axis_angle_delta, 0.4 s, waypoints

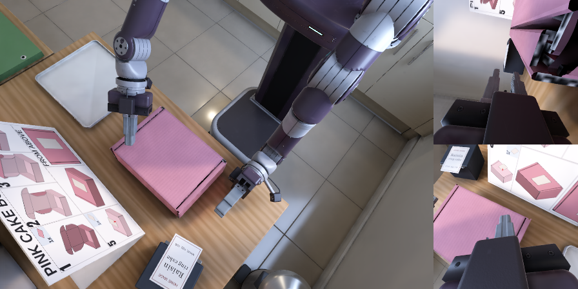R 682 -85 131, 56 43 -71, 62 -79 0, 0. L 638 201 75, 100 1 0, 0 0 -100, 26. Base. Camera 794 222 782, -36 -20 -91, -67 73 11

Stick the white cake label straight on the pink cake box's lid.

right position: 0.0 0.0 0.0; rotation: 0.10 0.65 0.75 0.1
left position: 7.1 -0.1 -0.2; rotation: 0.34 0.94 0.00 0.6
base: 0.0 0.0 0.0
